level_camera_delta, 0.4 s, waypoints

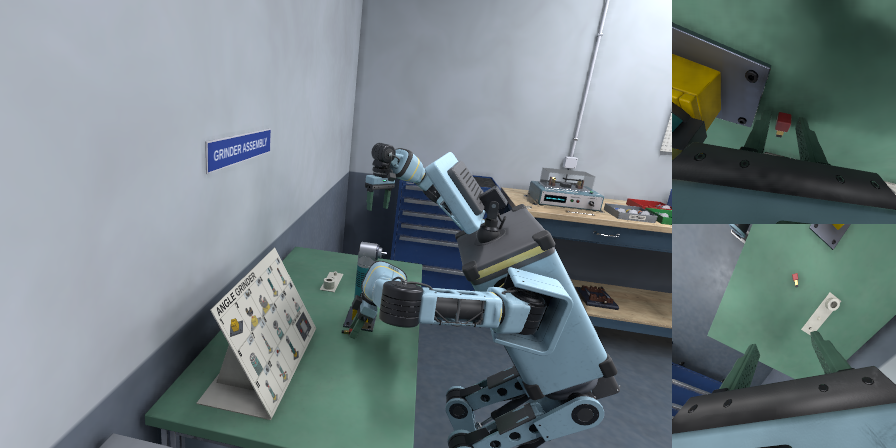R 193 425 1628, -1 100 -1, -82 -1 -57, 72. L 109 738 1222, -36 93 1, -3 0 -100, 36. Base. Camera 755, 2 30 95, 100 -7 0

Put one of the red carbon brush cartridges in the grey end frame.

L500499500500500499474 B501499500
